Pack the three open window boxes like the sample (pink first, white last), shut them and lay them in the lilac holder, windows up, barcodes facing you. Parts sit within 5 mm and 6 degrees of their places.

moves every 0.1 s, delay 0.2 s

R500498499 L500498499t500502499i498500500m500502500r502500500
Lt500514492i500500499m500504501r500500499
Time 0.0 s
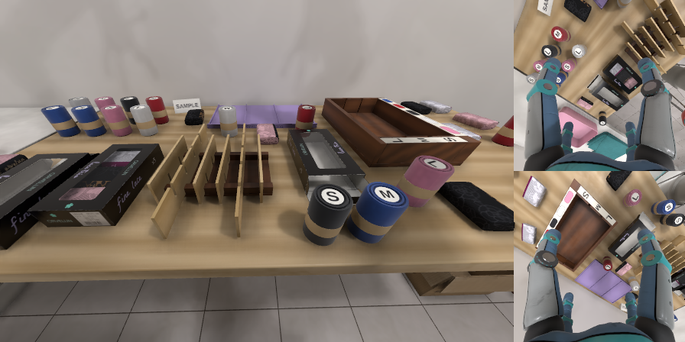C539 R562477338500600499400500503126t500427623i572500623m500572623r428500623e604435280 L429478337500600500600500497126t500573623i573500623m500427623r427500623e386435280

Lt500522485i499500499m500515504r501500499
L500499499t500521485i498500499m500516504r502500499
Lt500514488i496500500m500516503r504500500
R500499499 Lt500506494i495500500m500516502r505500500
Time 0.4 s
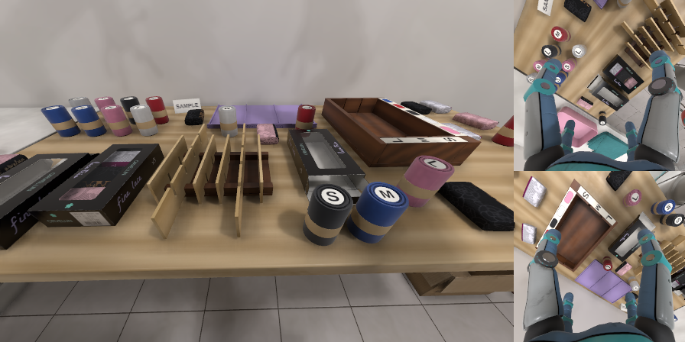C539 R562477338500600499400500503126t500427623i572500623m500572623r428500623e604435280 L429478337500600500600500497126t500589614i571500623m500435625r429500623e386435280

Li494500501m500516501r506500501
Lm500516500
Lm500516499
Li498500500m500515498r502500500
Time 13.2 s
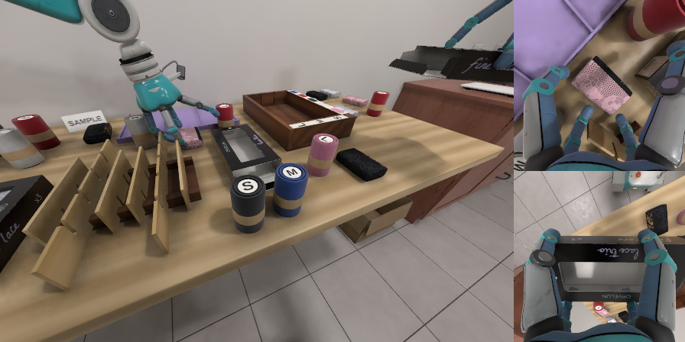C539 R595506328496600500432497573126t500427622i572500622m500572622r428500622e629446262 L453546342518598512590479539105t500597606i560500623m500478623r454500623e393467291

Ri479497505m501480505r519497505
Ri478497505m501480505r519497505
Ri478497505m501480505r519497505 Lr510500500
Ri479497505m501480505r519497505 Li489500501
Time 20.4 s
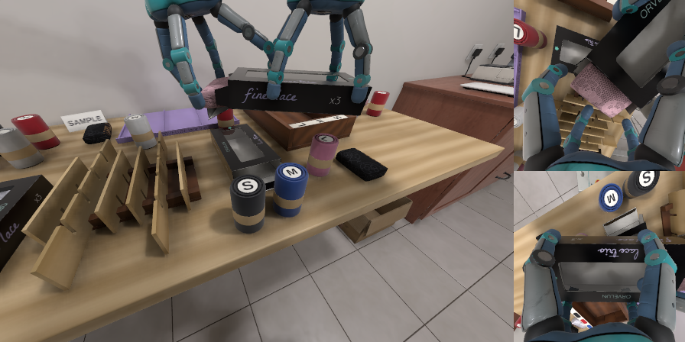C539 R518513315497600500432498573126t500428622i572500622m500572622r428500622e586445290 L482513317517598504598483495105t500597606i563500623m500478623r437500623e405448294

Ri478495505m501481505r519495505 L505500501499500496500
Ri478495505m501481505r519495505 L507497499500500496500
Ri478495505m501481505r519495505 L508494498500500495500
Ri478495505m501481505r519495505 L509493498500500495500
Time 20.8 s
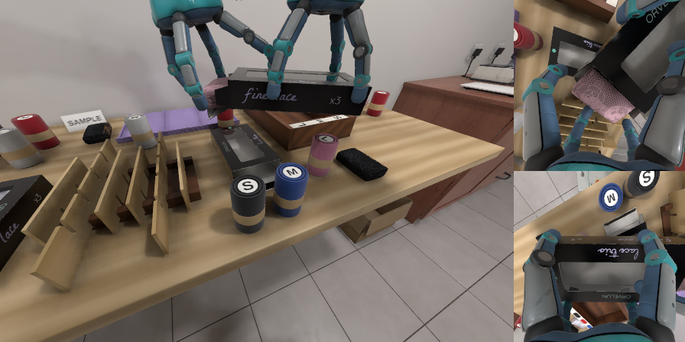C539 R518513315497600500432498573126t500428622i572500622m500572622r428500622e586445290 L483515318521598500598479495105t500597606i563500623m500478623r437500623e405451295

Ri478495505m501481505r519495505 L510494498500500496500
Ri478495505m501481505r519495505 L512496498500500496500
Ri478495505m501481505r519495505 L512497499500500497500
Ri478495505m501481505r519495505 L512498499500500498500
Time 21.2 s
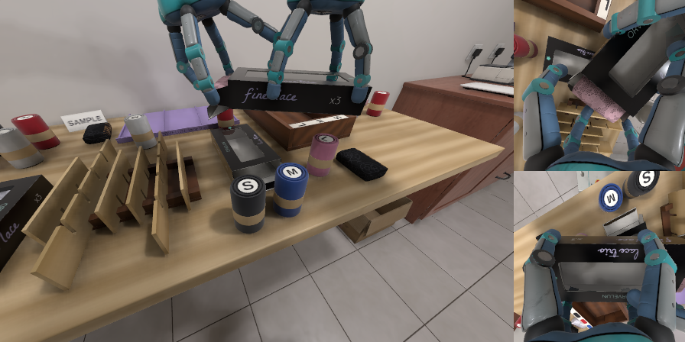C539 R518513315497600500432498573126t500428622i572500622m500572622r428500622e586445290 L487513318527596499596473495105t500597606i563500623m500478623r437500623e405452295

Ri478495505m501481505r519495505 L512498498500500498500
Ri478495505m501481505r519495505 L509498499
Ri478495505m501481505r519495505 L506499499
Ri479495505m501481505r519495505
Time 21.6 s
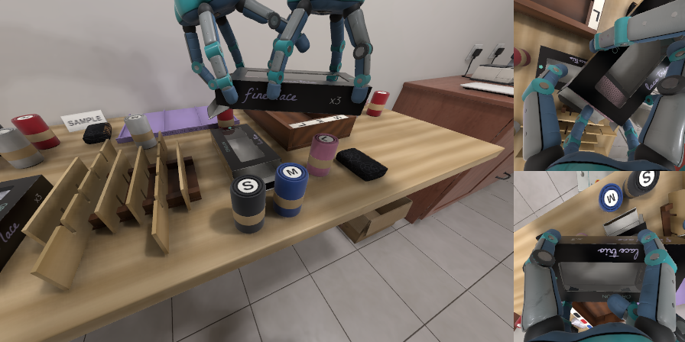C539 R518513315497600500432498573126t500428622i572500622m500572622r428500622e586445290 L493513317531595499595469495105t500597606i563500623m500478623r437500623e408453296

Ri479495505m501481505r519495505
Ri478495505m501481505r519495505
Ri478495505m501481505r519495505
Ri479495505m501481505r519495505 L498498499
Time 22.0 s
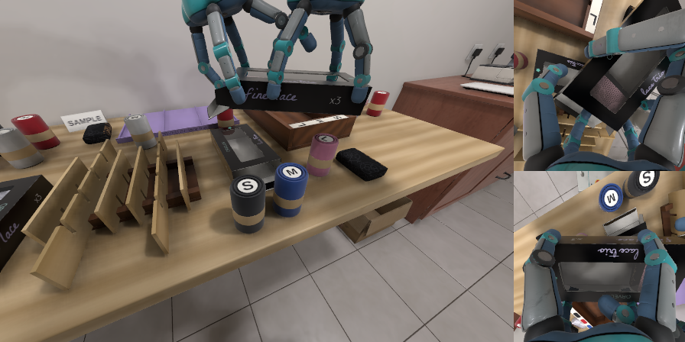C539 R518513315497600500432498573126t500428622i572500622m500572622r428500622e586445290 L494513317531595499595469495105t500597606i563500623m500478623r437500623e409453296

Ri479495505m501481505r519495505 L490495499
Ri479495505m501481505r519495505 L480492500
Ri479495505m501481505r519495505 L473486500500500501500
Ri479495505m501481505r519495505 L469482501500499502500
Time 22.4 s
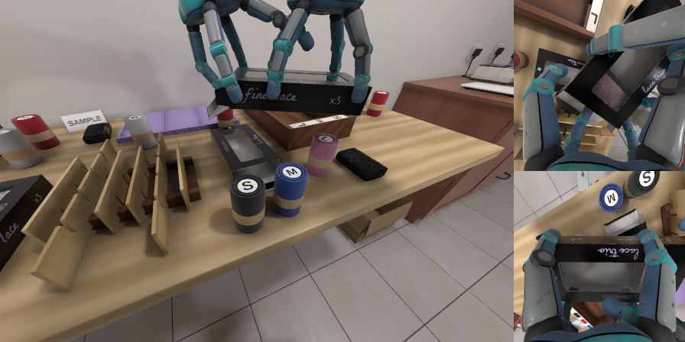C539 R518513315497600500432498573126t500428622i572500622m500572622r428500622e586445290 L492512317531595499595469495105t500597606i563500623m500478623r437500623e407452296

Ri479495505m501481505r519495505 L463481503501498503500
Ri479495505m501481505r519495505 L457485507501496504500e471488483
Ri479495505m501481505r519495505 L454495511500494503500e472494483
Ri479495505m501481505r519495505 L453506515500492502500e472501483
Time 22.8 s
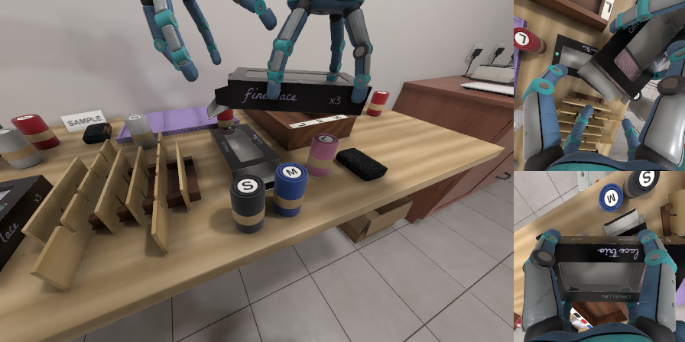C539 R518513315497600500432498573126t500428622i572500622m500572622r428500622e586445290 L479506318529596500596471496105t500597606i563500623m500478623r437500623e396449291

Ri479495505m501481505r519495505 L453511516501491502500
Ri479495505m501481505r519495505 L453511517501491502500
Ri479495505m501481505r519495505 L454511516501491501500
Ri479495505m501481505r519495505 L454512516501490501500
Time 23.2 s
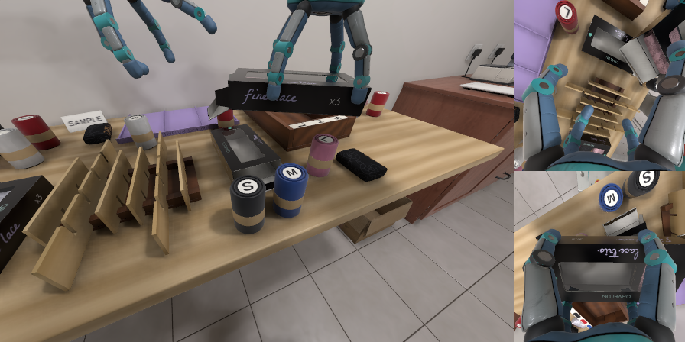C539 R518513315497600500432498573126t500428622i572500622m500572622r428500622e586445290 L458507325525597504596475507105t500597606i563500623m500478623r437500623e384448283

Ri479495505m501481505r519495505 L454511517501490501500
Ri479495505m501481505r519495505 L454511517501491502500
Ri479495505m501481505r519495505 L454511516501491502500
Ri479495505m501481505r519495505 L454511516500491501500
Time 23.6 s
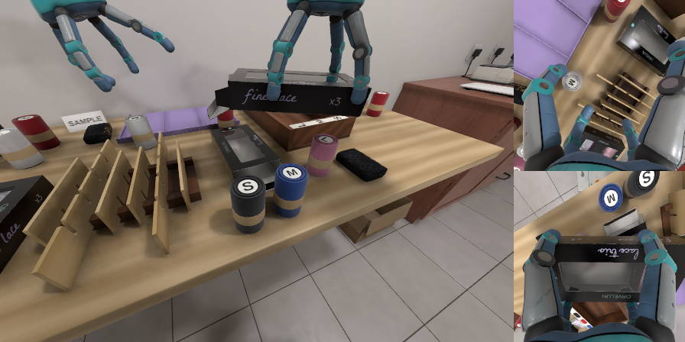C539 R518513315497600500432498573126t500428622i572500622m500572622r428500622e586445290 L440512331523597508595476519105t500597606i563500623m500478623r437500623e376451276

Ri479495505m501481505r519495505 L453511516501491501500e492504492
Ri479495505m501481505r519495505 L454511516501491501500e493503492
Ri479495505m501481505r519495505 L454510516501490501500e496505497
Rt500515504i479495505m501481505r519495505 L455512516501491502500
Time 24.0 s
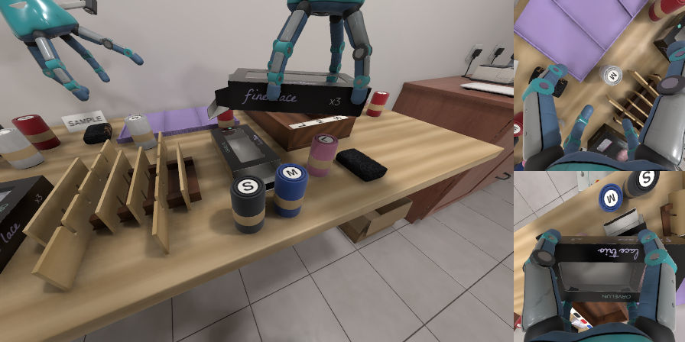C539 R517513315497600500432498573126t500428622i572500622m500572622r428500622e586445290 L417519340520597512592478533105t500597606i563500623m500478623r437500623e371454272

Ri479495505m501481505r519495505 L458516515501492502500
Ri479495505m501481505r519495505 L465519512501493501500
Ri479495505m501481505r519495505 L479520507501495500500
Ri479495505m501481505r519495505 L491518503
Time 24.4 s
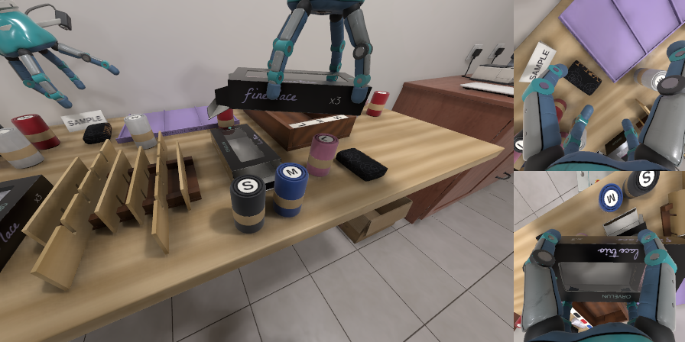C539 R518513315497600500432498573126t500428622i572500622m500572622r428500622e586445290 L398525347516598515587479545105t500597606i563500623m500478623r437500623e370457271

Ri479495505m501481505r519495505 L497510500
Ri479495505m501481505r519495505 L500502499500500501500
Ri479495505m501481505r519495505 L500499499
Ri479495505m501481505r519495505
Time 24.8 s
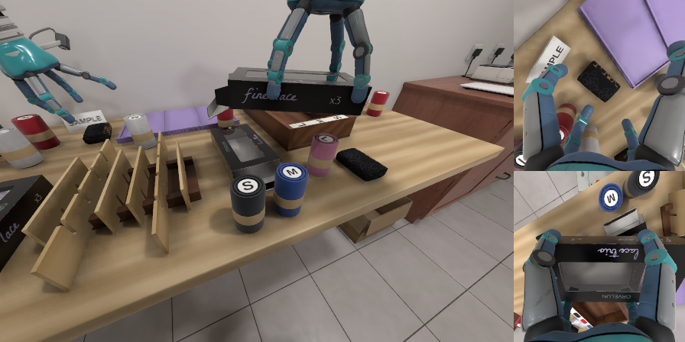C539 R518513315497600500432498573126t500428622i572500622m500572622r428500622e586445290 L392532349515597516585479549105t500597606i563500623m500478623r437500623e370461272

Ri479495505m501481505r519495505 L501500499
Ri479495505m501481505r519495505 L502505495500499500500
Ri479495505m501481505r519495505 L502512492
Ri479495505m501481505r519495505 L501518493
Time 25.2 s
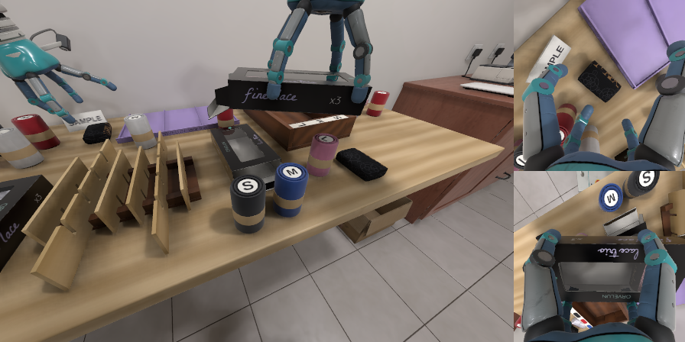C539 R518513315497600500432498573126t500428622i572500622m500572622r428500622e586445290 L391533349514598516585479549105t500597606i563500623m500478623r437500623e370461272

Ri479495505m501481505r519495505 L500521497
Ri479495505m501481505r519495505 L500520499
Ri479495505m501481505r519495505 L500518500
Ri479495505m501481505r519495505 L500515499
